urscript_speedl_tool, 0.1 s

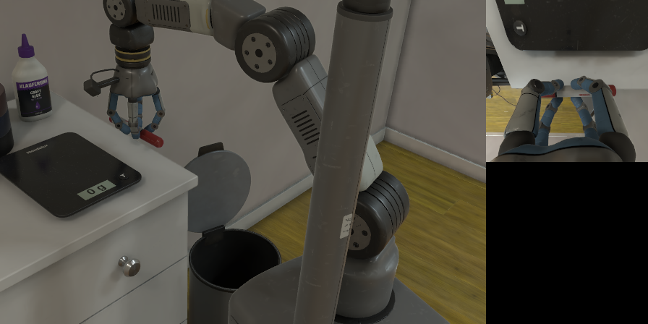R -163 532 945, 1 100 -1, -5 1 100, 20, tips 0 -16 123, 17 0 123, 0 18 123, -19 0 122. Camera 1408, 3 53 85, 100 -5 0

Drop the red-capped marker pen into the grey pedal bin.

speedl(in_tool([-0.029, 0.026, -0.014, 0.00, 0.00, 0.00]), a=5)
rq_move(244)
set_thumb([0.000, 0.000, 0.000])
set_index([0.000, 0.000, 0.000])
set_middle([0.000, 0.000, 0.000])
set_ring([0.000, 0.000, 0.000])
